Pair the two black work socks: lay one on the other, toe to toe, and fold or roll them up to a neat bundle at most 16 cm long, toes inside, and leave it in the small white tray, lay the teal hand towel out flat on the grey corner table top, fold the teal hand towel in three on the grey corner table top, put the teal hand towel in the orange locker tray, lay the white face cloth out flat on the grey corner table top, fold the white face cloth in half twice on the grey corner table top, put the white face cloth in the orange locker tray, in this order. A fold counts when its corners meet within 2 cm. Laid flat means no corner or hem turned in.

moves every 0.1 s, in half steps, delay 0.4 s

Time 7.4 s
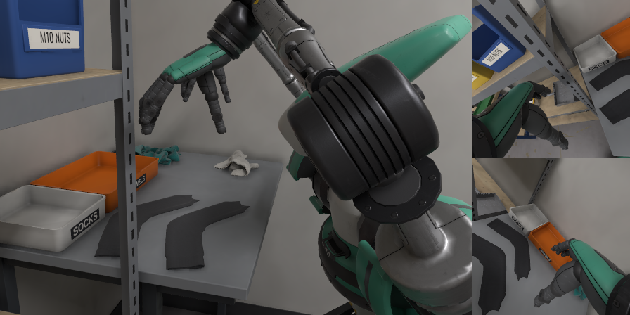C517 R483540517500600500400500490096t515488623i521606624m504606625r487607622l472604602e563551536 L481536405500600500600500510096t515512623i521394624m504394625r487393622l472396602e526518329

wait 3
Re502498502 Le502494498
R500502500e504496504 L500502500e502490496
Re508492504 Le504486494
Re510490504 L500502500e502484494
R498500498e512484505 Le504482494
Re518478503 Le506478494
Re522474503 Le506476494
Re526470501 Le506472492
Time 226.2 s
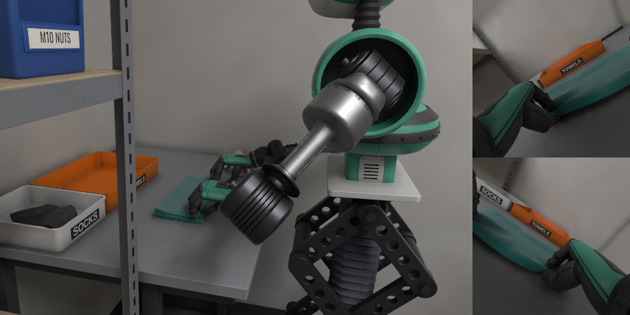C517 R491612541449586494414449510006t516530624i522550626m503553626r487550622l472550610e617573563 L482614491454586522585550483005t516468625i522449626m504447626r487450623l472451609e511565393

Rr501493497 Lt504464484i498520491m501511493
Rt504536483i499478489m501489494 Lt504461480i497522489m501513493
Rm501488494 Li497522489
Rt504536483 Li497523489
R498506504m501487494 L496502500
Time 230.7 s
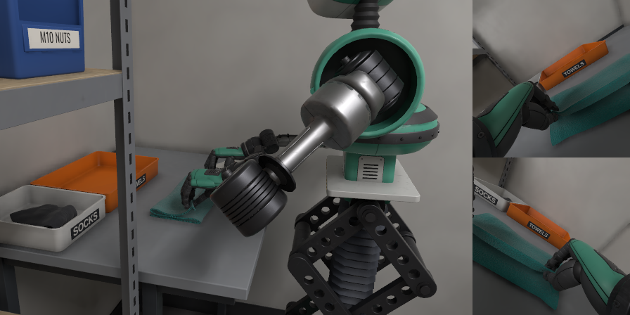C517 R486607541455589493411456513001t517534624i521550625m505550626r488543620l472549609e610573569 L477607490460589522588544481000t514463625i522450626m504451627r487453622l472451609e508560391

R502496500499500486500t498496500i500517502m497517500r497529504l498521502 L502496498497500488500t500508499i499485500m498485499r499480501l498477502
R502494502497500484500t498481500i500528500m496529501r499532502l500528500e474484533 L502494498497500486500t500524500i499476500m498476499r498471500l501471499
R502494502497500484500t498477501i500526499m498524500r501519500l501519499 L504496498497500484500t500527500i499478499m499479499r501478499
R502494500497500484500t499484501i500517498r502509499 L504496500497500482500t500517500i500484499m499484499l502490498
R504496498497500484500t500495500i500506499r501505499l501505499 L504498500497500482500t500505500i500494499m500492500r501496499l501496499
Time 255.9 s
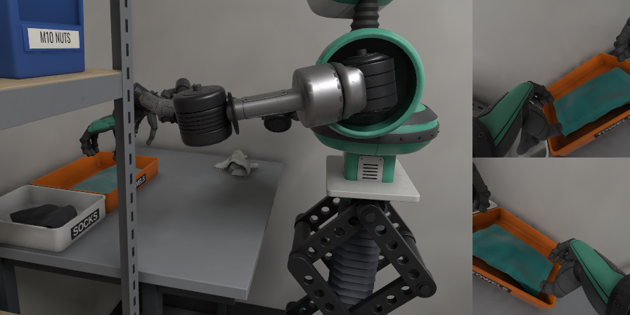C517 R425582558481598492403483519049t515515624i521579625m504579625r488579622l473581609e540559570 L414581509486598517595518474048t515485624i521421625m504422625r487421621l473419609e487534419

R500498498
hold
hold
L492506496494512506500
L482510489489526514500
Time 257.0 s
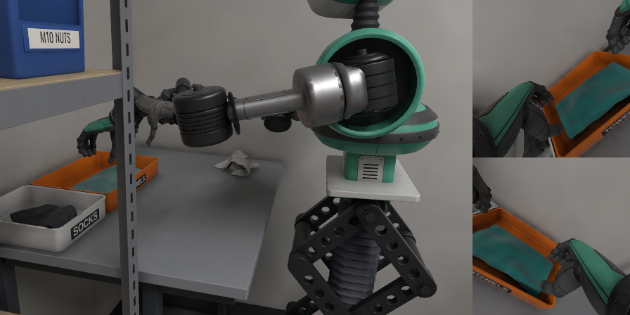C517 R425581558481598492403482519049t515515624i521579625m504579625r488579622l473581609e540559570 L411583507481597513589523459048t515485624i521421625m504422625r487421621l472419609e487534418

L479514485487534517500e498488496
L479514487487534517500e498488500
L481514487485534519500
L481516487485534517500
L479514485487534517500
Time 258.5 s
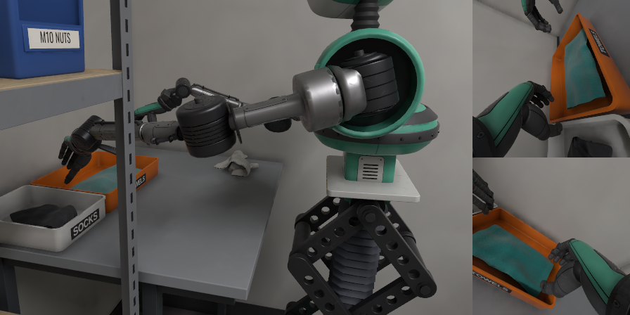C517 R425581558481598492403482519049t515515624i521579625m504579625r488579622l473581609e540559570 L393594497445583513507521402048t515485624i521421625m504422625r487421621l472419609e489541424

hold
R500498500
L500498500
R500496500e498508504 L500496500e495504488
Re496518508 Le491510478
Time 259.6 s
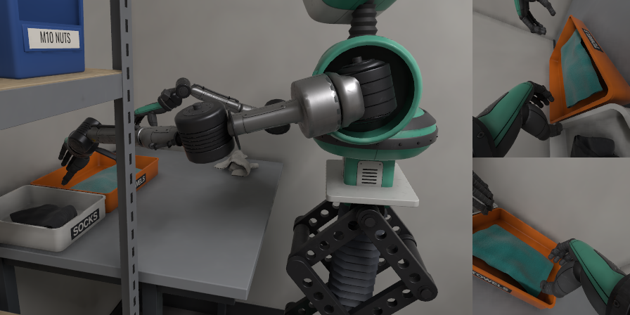C517 R425581558481598492403482519049t515515624i521579625m504579625r488579622l473581609e539562571 L393594497444582513506520402048t515485624i521421625m504422625r487421621l473419609e487542421

Re486530507 Le487518479
R500498500e486526507 L500500500e489516483
Re502500500
L502504498
L500506500
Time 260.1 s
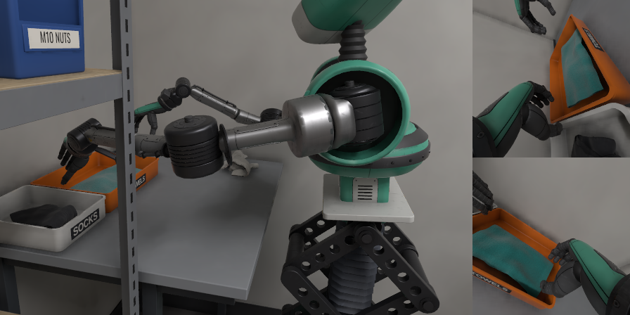C517 R426581558481598492403482519049t515515624i521579625m504579625r488579622l473581609e535570574 L393593497444582514506520402048t515485624i521421625m504422625r487421621l473419609e483547414

hold
hold
R506504504502500500500 L506500506508488494500t500498500i500502500m500502500r500502500l500503500
R510502508504498500500 L509498512517478489500t500492500i500508500m500508500r500508500l500509500
R513502513504498498500 L509494514519470485500t500488500i500512500m500512500r500512500l500513500
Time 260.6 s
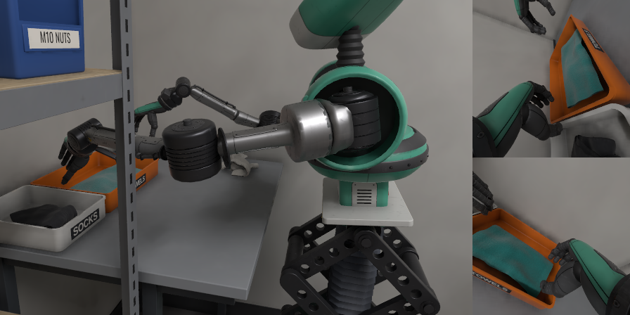C517 R426581558480598492403482519049t515515624i521579625m504579625r488579622l473581609e535572574 L393593497444582514505520402048t515485624i521421625m504422625r487421621l472419609e483548413

R513500513504498498500 L509494514519470485500t500489500i500512500m500512500r500512500l500513500
R513502513504500498500 L511496517521470485500t500490500i500511500m500510500r500511500l500505500
R511500513506500500500 L511496515521470485500t500497500i500505500r500505500l500505500
R511500513506498498500 L509496514521470483500t500497500i500504500r500503500l500503500e498486500
R512500511504498498500 L509496514521470483500t500501500i500501500
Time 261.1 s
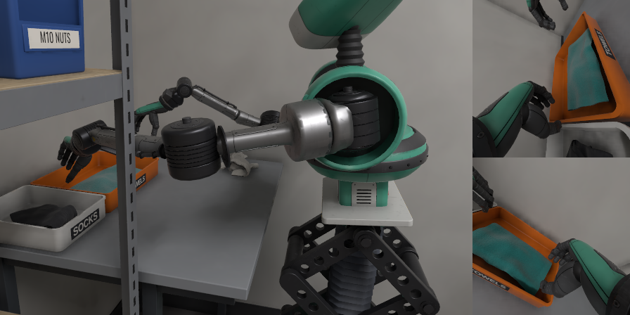C517 R427581560481598494403482518049t515515624i521579625m504579625r488579622l473581609e536572575 L394593499448584514519527406034t515478624i521429625m504429625r487429622l472428609e483547412

R514500511504498498500 L509498514523470485500t501493498i500505499m500503499
R514502511 L509498514521470485500t500498500i500501500m500501500
R513502513504498498500 L505500512521470485500t500495499i500502499m500501499
R513502513506498498500 L505502512521470485500t501489497i500505498m500503499
R519500515 L505506512519470487500t500501500i500498500m500499500
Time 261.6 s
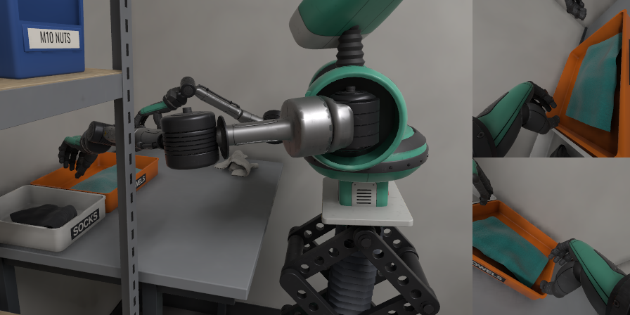C517 R430581563482598498403483516049t515515624i521579625m504579625r488579622l473581609e539572578 L397592503457589517549539422015t515470624i521439625m504439625r487439622l472437609e482545411

R529502519504496498500 L505510516515468489500t499504502
R547504528502490498500 L503520520508464494500
R560508537500484498500 L501530524504462498500i500499501
R570508541498482496500 L499536524502460500500
R570508541498482496500 L497540522500462502500
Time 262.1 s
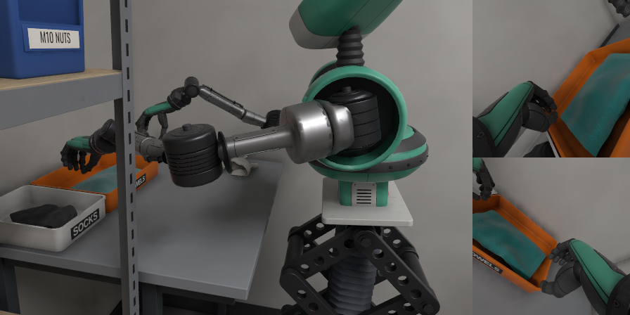C517 R435582567483599502402483514049t515515624i521579625m504579625r488579622l473581609e543572581 L399593507464590523572542445006t516463623i521442624m504441625r487439622l472437609e484553414

R566508535498482496500 L497542518498468502500
R561508531500484496500 L497540512498476500500
R553508526500484496500 L498538506500488500500
R547508524500486496500 L498534502
R545510522498486494500 L500532500
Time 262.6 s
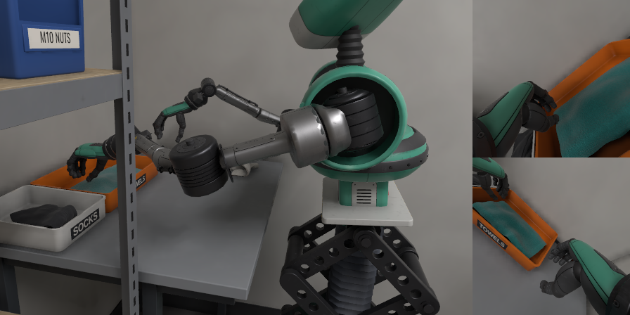C517 R449584575485599501401485502049t515515624i521579625m504579625r488579622l473581609e557571589 L399600512460591514586542470012t515467625i521440626m504440625r487439622l472437609e486560425

R543508520498488494500 L500530500
R527504513500492496500 L500520500
R510502504 Lt501502500
hold
Lt502505501
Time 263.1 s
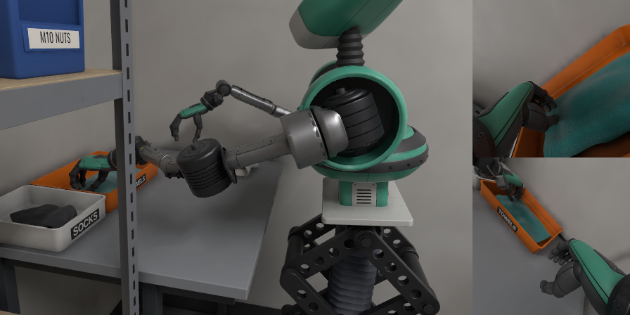C517 R462586581488599499401488488049t515515624i521579625m504579625r488579622l473581609e571567595 L398609513459591510588542479011t515466625i521440626m504440625r487439622l472437609e488563433

hold
Lt502505501
Lt502506501
R496502502
Lt502506502
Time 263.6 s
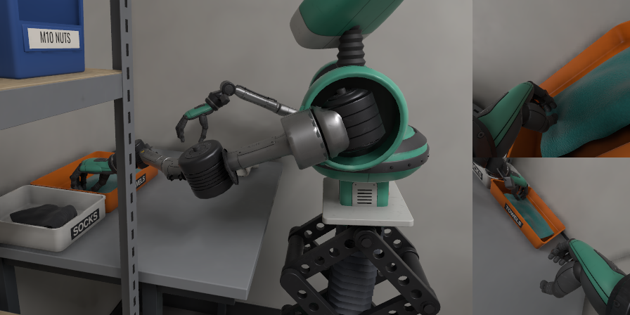C517 R466587582490599499402490484049t515515624i521579625m504579625r488579622l473581609e574566596 L398611513459590510588543479009t514464623i521440626m504440625r487439622l472437609e488564434

R496502500 Li500501500r500502500l500501500
Lt501499500i500503499m500501500r500506500l500506500
L500510500t501494498i500506498m500502499r500506500
L496498500e496492502
L490476502t501497500i500502500m500501500e492480502
L470466507
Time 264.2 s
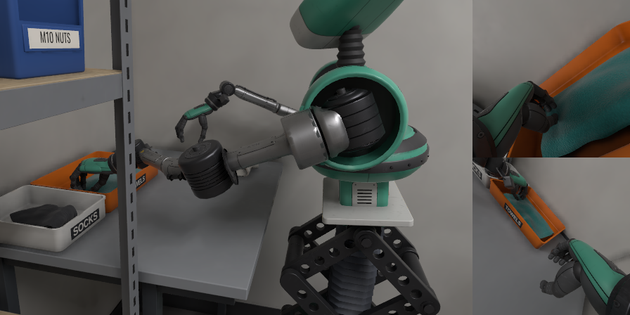C517 R466587583490599499402490485049t515515624i521579625m504579625r488579622l473581609e574566596 L398611513459590510588543479009t515464623i521440626m504440625r487440622l472438609e488564434

L449480512t500507502i500494501m500498501r500494500l500494500
L447498514t500507502
L465516510
L484522505
L494526500
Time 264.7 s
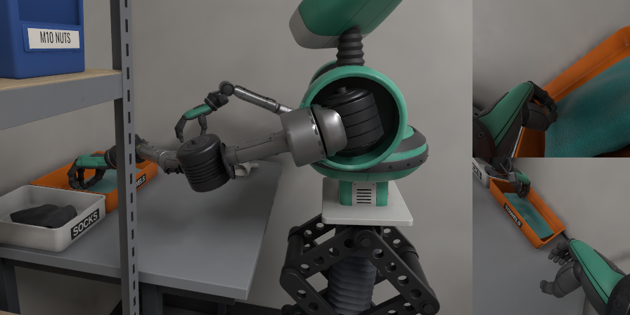C517 R465587583490600499402490485049t515515624i521579625m504579625r488579622l473581609e574566595 L392607514459591510588542479003t515461623i521444625m504441625r487444622l472442609e488560439

L498520498
hold
hold
hold
R506502502500498500500t500503500i500497500m500498500r500497500l500496500 L500476498t500506500i500497500m500497500r500497500l500497500e483488471
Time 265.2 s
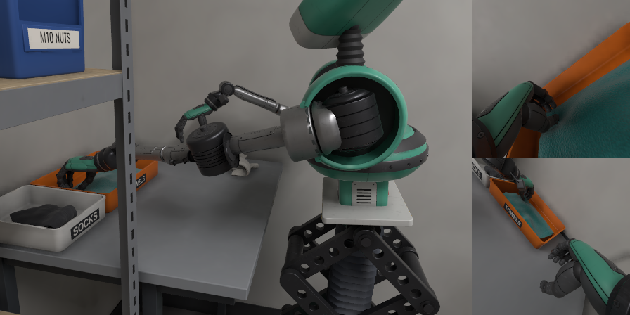C517 R465587583490600499402490485049t515515624i521579625m504579625r488579622l473581609e574566595 L388611516459590510588543479011t515466624i521439625m504440625r487439622l472437609e491558450

R514502505500494500500t500504500i500498500m500499500r500496500 L508444496t500513500i500491500m500491500r500491500l500491500
R522506505500492500500t501516498i500492499m500496500 L528424491498502498500t500520500i500487500m500487500r500487500l500487500
R526508507500492498500t500501500i500499500m500499500r500498500 L555422486498504496500t500511500
R528512507500490496500t501512498i500492499m500495499e524484507 L577424480498508494500t500504500
R528514507500490496500t500494501i500501500m500499500 L591434474498512492500m500498500l500498500
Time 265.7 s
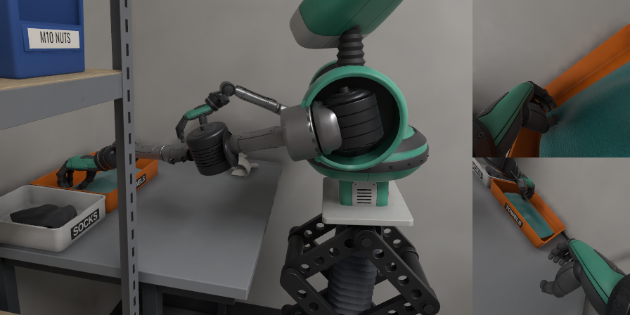C517 R466587583490600498402490484046t515516624i521577625m504578625r488578622l473579609e574566596 L388608516458590510588543479015t515468624i521438625m504438625r487437622l472435609e490557449

R528516507500490496500 L600450465497518488500t500499500e495484394
R528516505502490494500 L602468455493524486500e501484394
R526514505502490496500 L601480445491530484500e509482392
R526516505502490496500 L601492439491534480500e519484397
R528516507500490496500 L599498436491536480500e527482401
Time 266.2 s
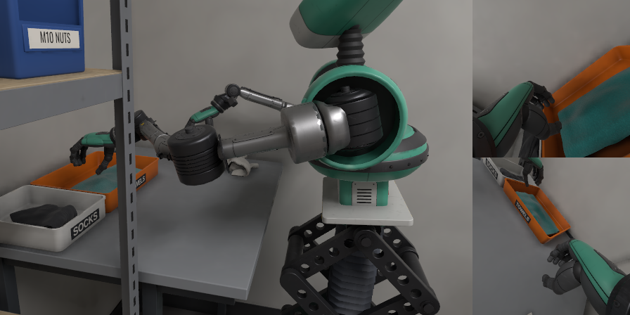C517 R473590584492600498403492476034t516524624i521572625m504574625r488575622l473577609e580563597 L405591511463592511588539473041t515482624i521426625m504426625r487426622l472423609e484554425

R528516507500490496500 L599502436491536482500e530480409
R526516507500492498500 L597510434489536483500
R524514507500492498500 L593518430489536485500
R522512505500492498500 L589526428491538488500
R522512505500492500500 L588532424490538490500
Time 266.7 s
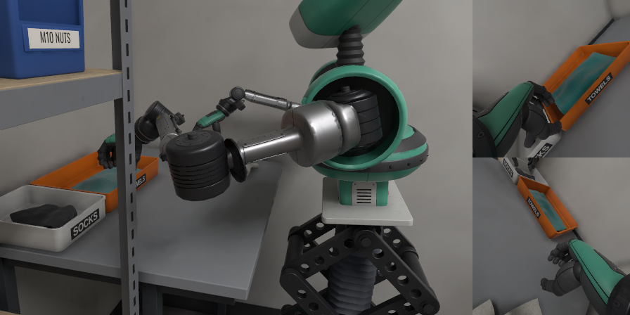C517 R480594586496600499406496467040t515519624i521574625m504575625r488575622l473577609e586561598 L431588496479597512582524448040t515481624i521426625m504425625r487425622l472423609e487550398

R520514505500494500500 L588536424490538490500
R520514505500494500500 L581534430492536490500
L552522454494524494500
R506502502 L521508481
R500500502
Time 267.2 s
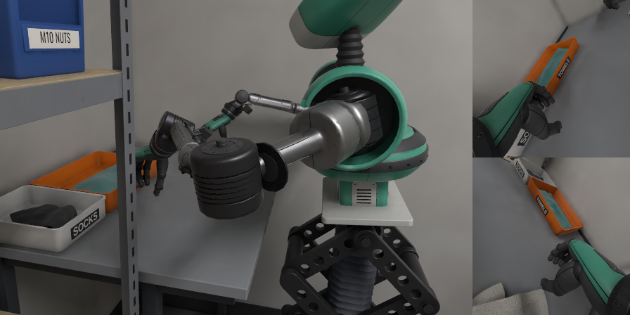C517 R486598587497600498409496460040t515519624i521574625m504575625r488575622l473577609e591561597 L456595476492599508561511422040t515481624i521426625m504425625r487425622l472423609e502546373

hold
hold
L500498500
R502498498
R502498498
